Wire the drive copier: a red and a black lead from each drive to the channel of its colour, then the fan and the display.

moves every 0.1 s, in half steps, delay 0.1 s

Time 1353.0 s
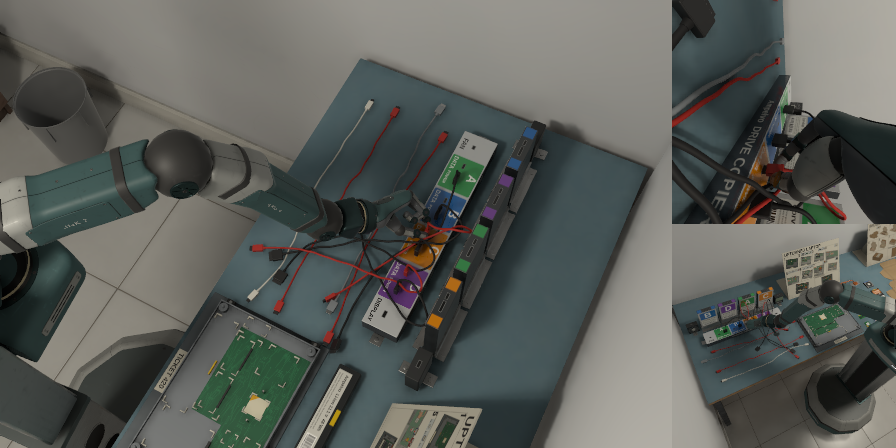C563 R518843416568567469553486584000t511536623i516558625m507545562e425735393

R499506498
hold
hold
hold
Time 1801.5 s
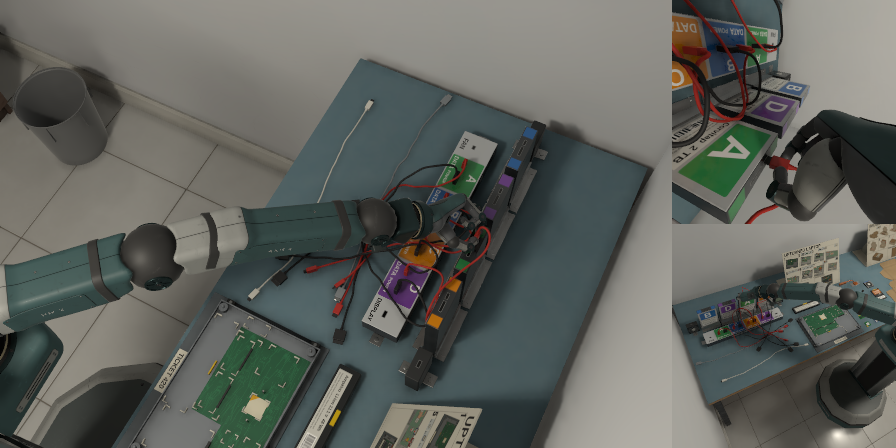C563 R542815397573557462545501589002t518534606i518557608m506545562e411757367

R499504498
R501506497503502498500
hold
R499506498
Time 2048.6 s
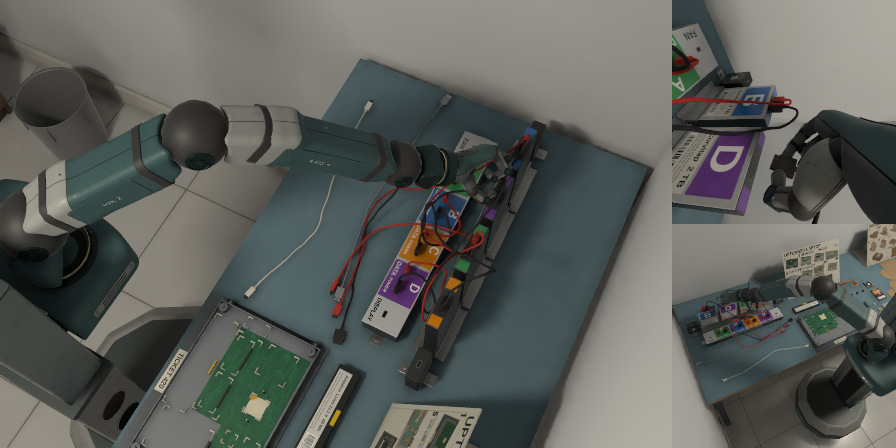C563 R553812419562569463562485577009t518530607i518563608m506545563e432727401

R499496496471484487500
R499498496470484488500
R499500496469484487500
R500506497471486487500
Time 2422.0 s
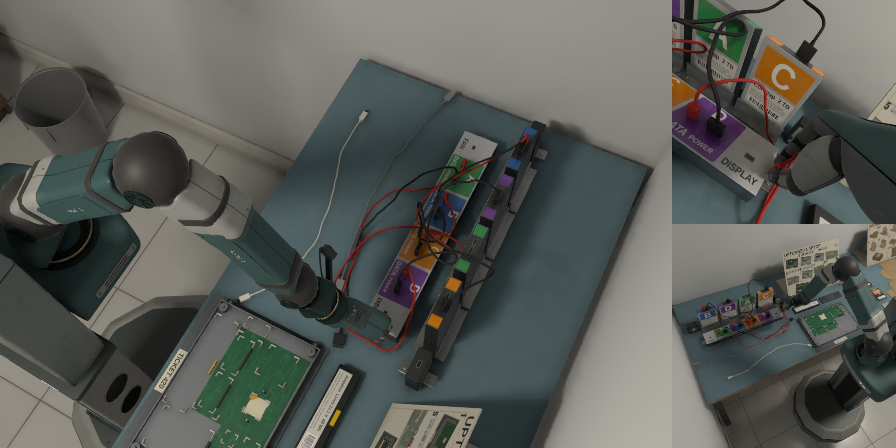C563 R492843366508598516589500454000t514539624i516558625m507545563e423713378

Rt502514495
Rm500500499
hold
Ri502486495
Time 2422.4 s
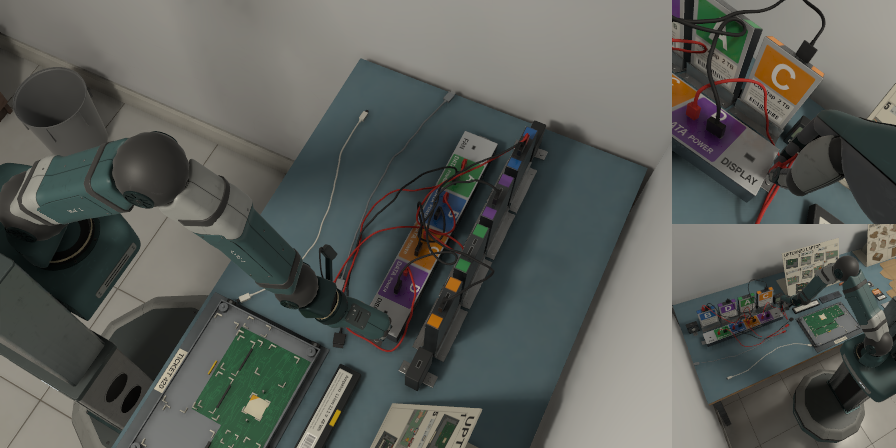C563 R492843366508598516589500454000t514539624i516557625m507545563e423713378

hold
hold
R497500497
R496500495
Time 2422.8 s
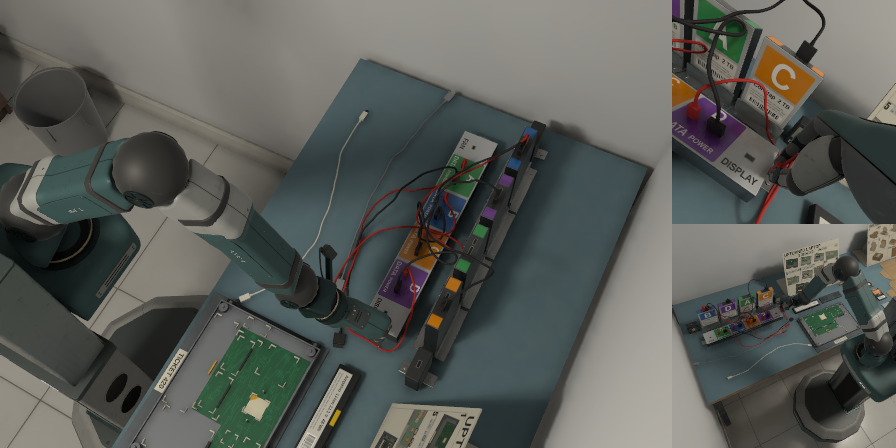C563 R492843366508598516589500454000t514539624i516557625m507545563e423713378

R496500495
R499500498
hold
hold
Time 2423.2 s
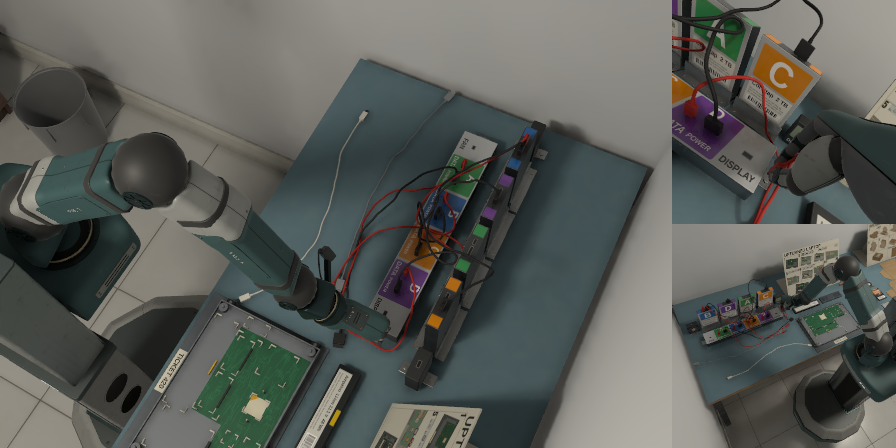C563 R492843365508598515588500453000t514539624i516557625m507545563e423713378

R500482500
R500462497
R501442489498500501500
R502430480
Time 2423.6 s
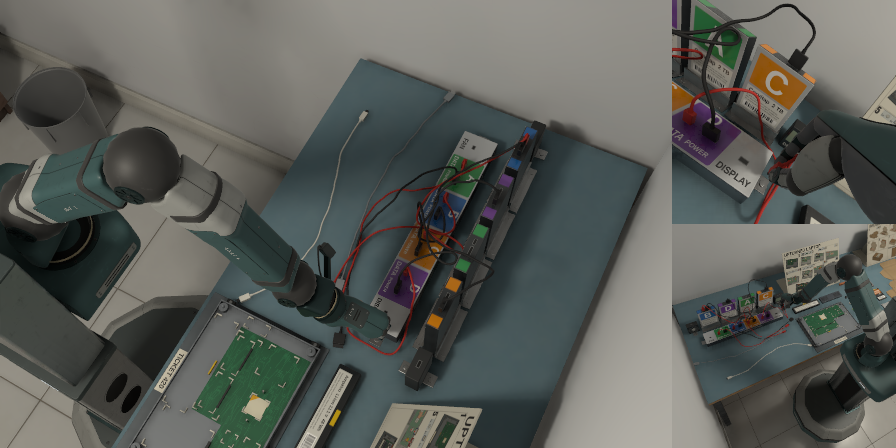C563 R492836364508599515588500453000t514539624i516557625m507545563e419708378

R503414469497500503500
R504402461495500504500
R509398454494500502500
R514400453494500502500
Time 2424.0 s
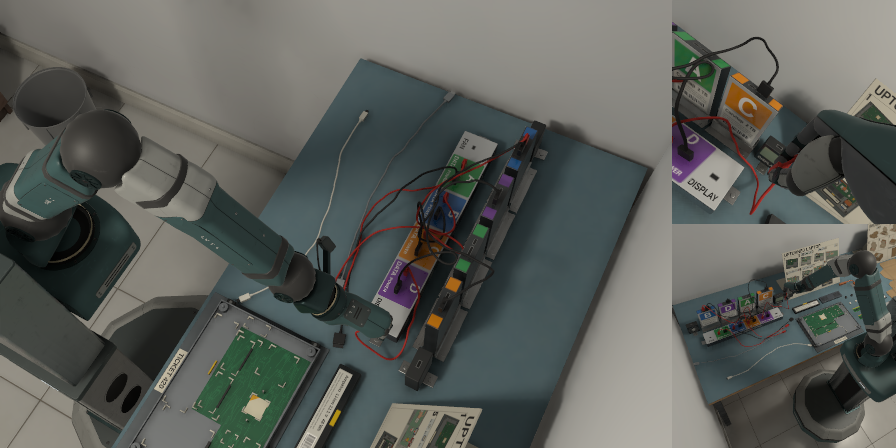C563 R493816357507599512588500453000t514539624i516557625m507545563e408698379

R515400452495500504500
R515398452495500504500
R511398453494500502500
R506404457
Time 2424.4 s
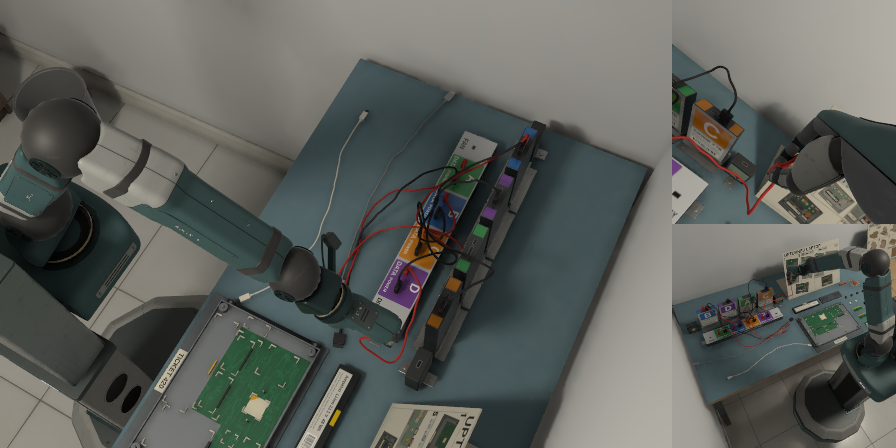C563 R496795347504600508588500453000t514539624i516557625m507545563e399692379

R501440473497500503500
R500480490
hold
hold
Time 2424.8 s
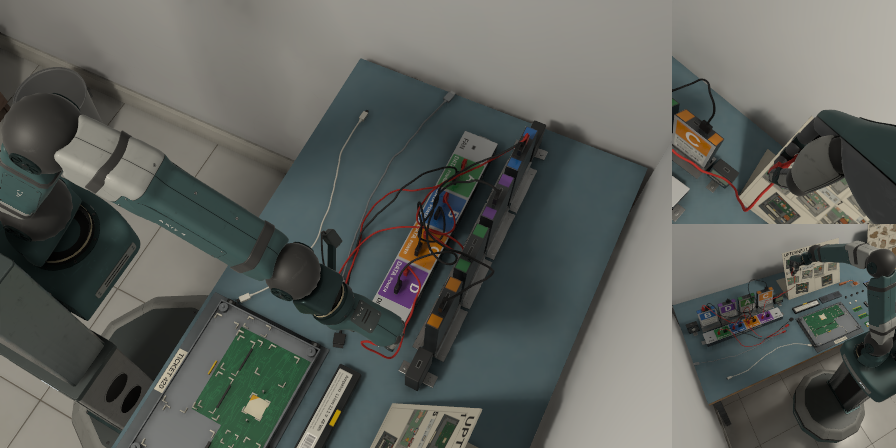C563 R496787343503600507588500453000t514539624i516557625m507545563e396691379

hold
hold
R501500502 B501500499
B506500499
B515500500
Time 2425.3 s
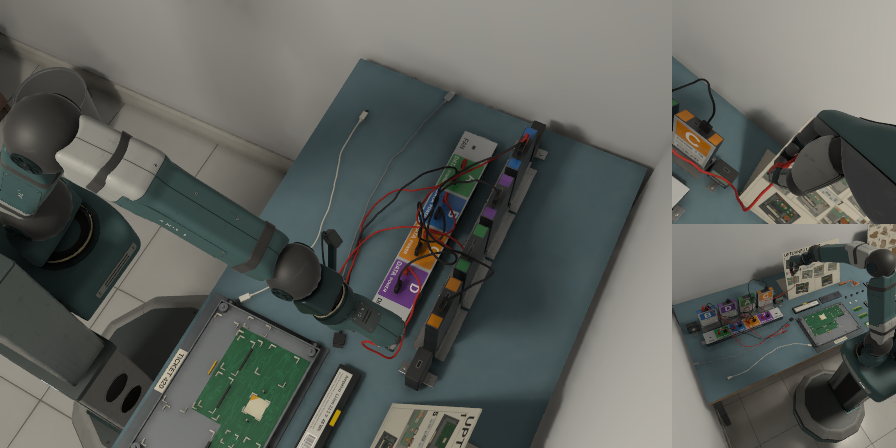C563 R497787344503600507588500453000t514539624i516557625m507545563e397691380

B525500500
B534500500
B542500500
B550500500
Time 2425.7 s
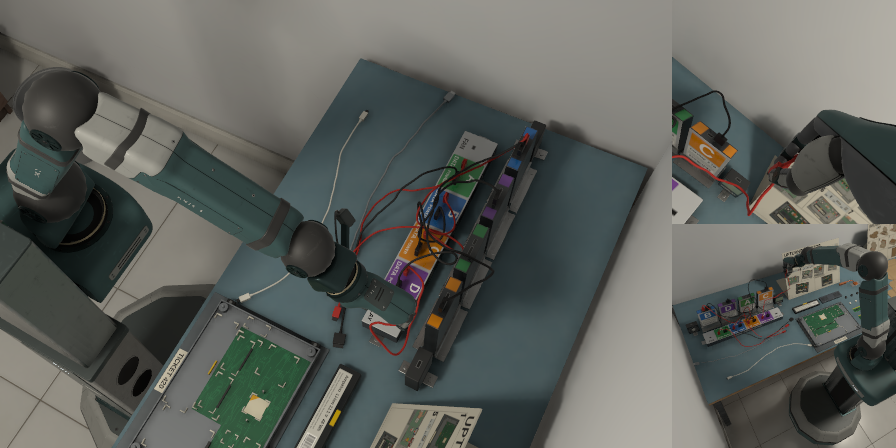C563 R503787356503600507588500453000t514539624i516557625m507545563e403691391

B557500500
B562500500
B566500500
B568500499
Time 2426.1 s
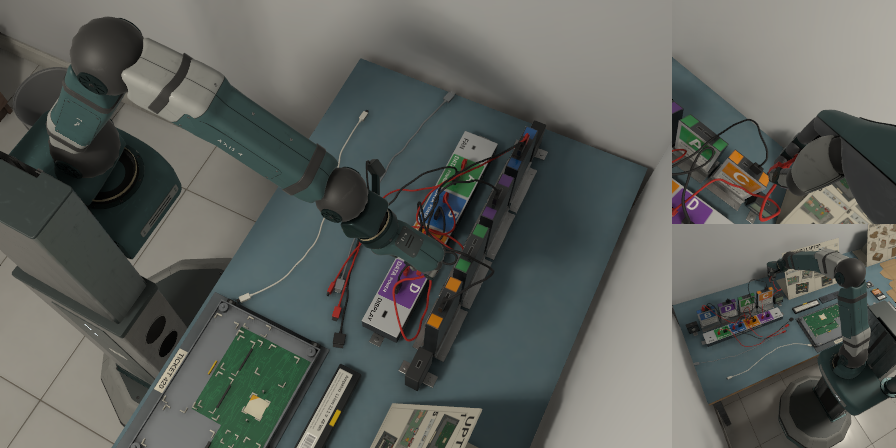C563 R516787378503600507588500453000t514539624i516557625m507545563e416691414

B570500499
B571500499
B570500500
B567500500
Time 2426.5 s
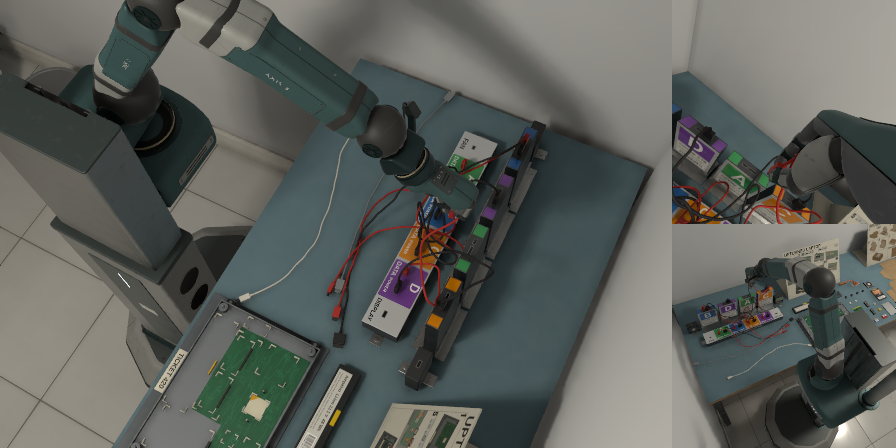C563 R531787404503600507588500453000t514539624i516557625m507545563e431691440

B563500500
B558500499
B552500500
B545500500
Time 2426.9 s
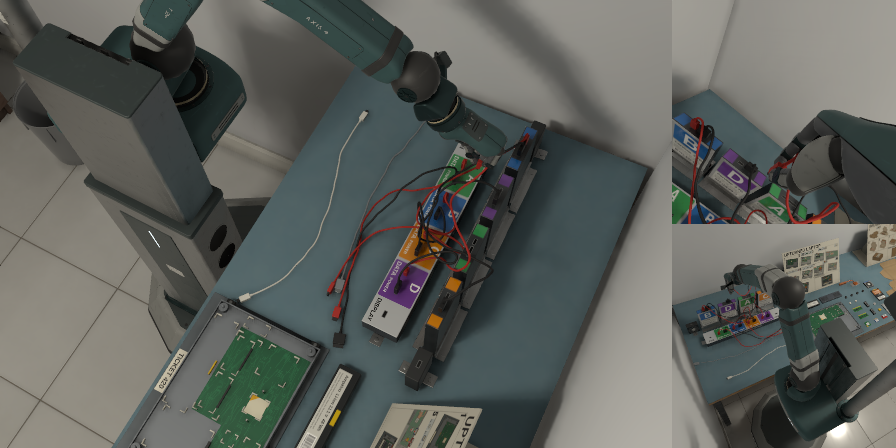C563 R543787426503600507588500453000t514539624i516557625m507545563e443691462

B536500500
B528500499
B519500500
B509500500
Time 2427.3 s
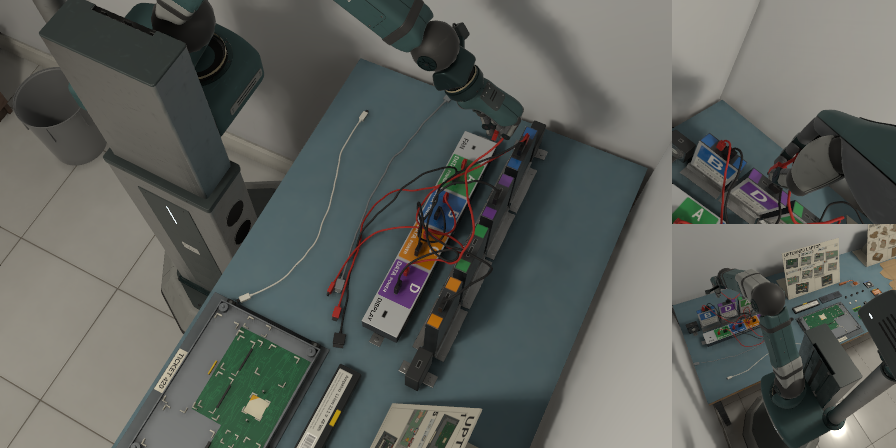C563 R550787437503600507588500453000t514539624i516557625m507545563e450691473

hold
hold
B500500500
R501500502
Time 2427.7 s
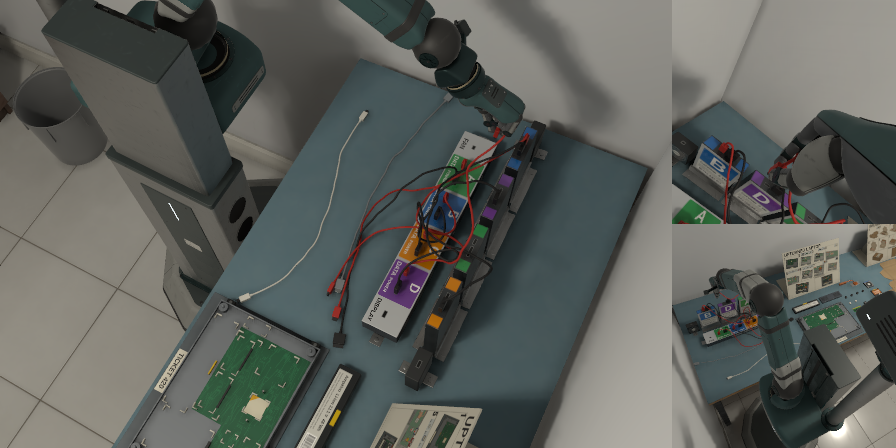C563 R550787437503600507588500453000t514539624i516557625m507545563e450691473

R505518481495500497500
R509544454491500492500
R514566447490500490500
R515576455492500494500
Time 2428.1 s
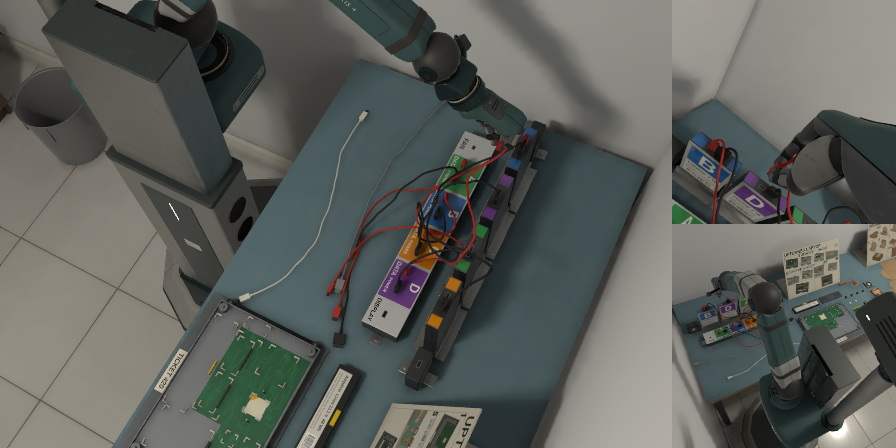C563 R552795430508600502588494453000t514539624i516557625m507545563e455694470

R512572467495500497500
R507564477497502497500
R500552484499502498500
R496540488500502500500
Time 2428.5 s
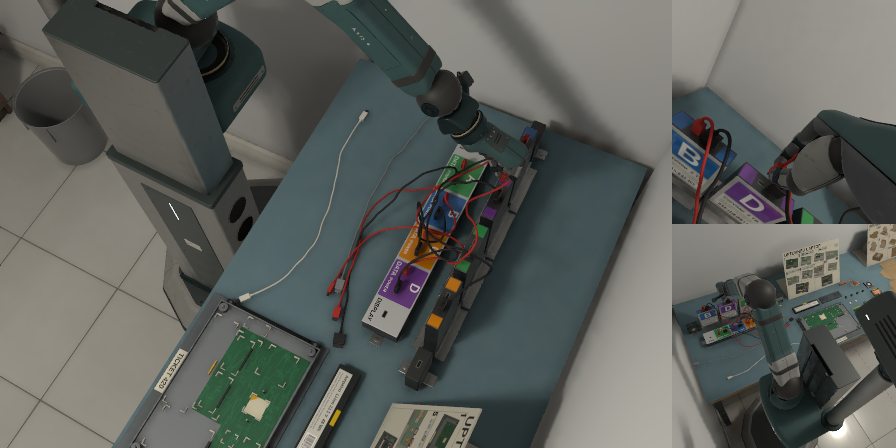C563 R554809425509600499587492452000t514539624i516557625m507545563e462701465

R497522493
R497508497
hold
hold
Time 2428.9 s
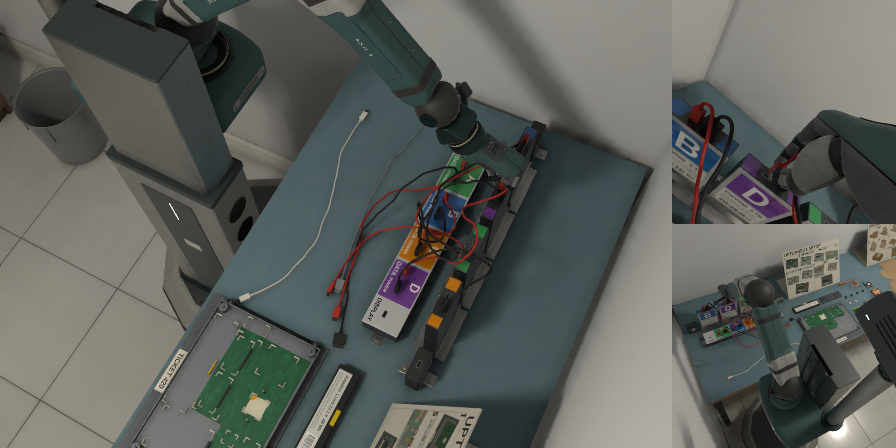C563 R553812424509600499587492452000t514539624i516557625m507545563e463703464

R500500500
hold
Rt503517493i503483493
R501500502502504496500t503518493
R501502502503506495500i503482493
R500502500503506495500t503518493
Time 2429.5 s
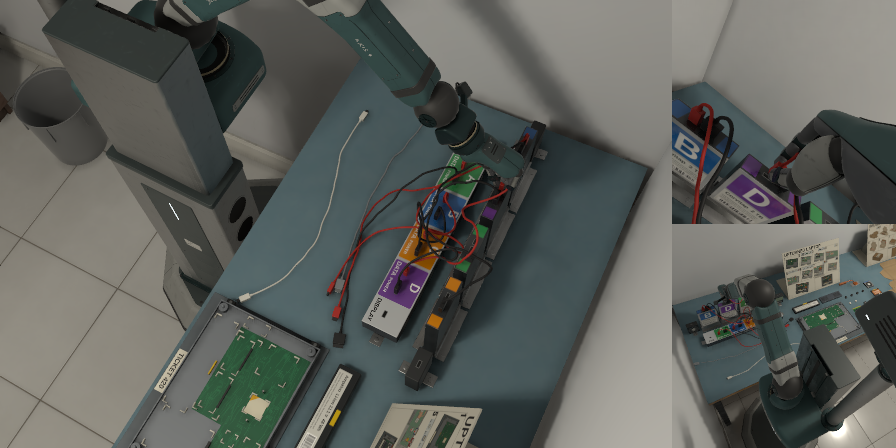C563 R553812424511599500586490450000t514540624i516557625m507545563e463703464

R500504500503504497500
R500504500502502499500
R500504500
hold
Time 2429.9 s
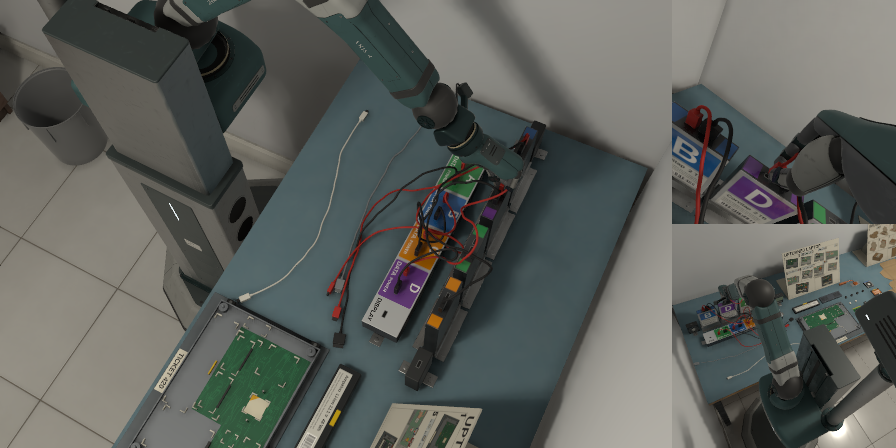C563 R553813424513599501585490448000t514539624i516556625m507545563e464703463

hold
hold
R501502502
hold
R500504500
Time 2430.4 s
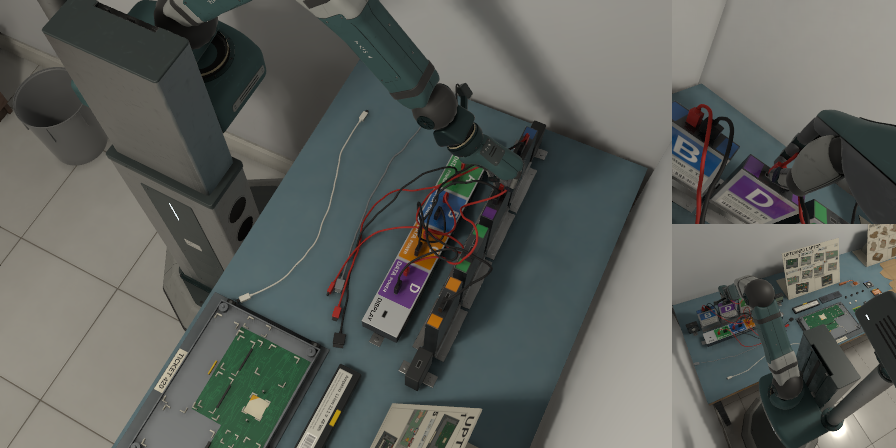C563 R553813424513599501585490448000t514539624i516556625m507545563e464703463

R500506500
R500508500
hold
hold
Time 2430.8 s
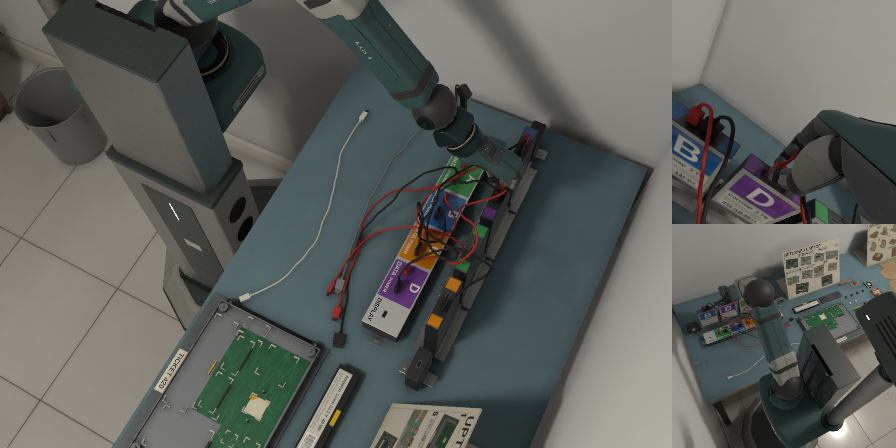C563 R553814424513599501585490448000t514539624i516556625m507545563e464703463

hold
R500502500
R500500500
R500498500
R501496502
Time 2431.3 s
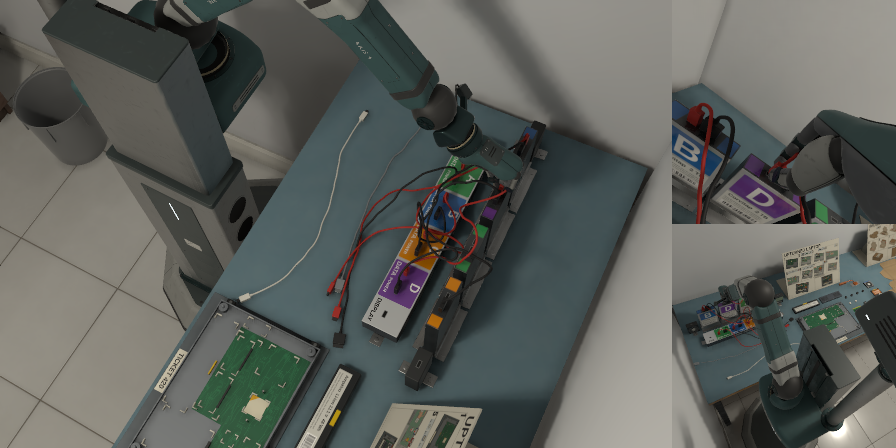C563 R553814424513599501585490448000t514539624i516556625m507545563e464703463

hold
hold
R500502500
R500504500
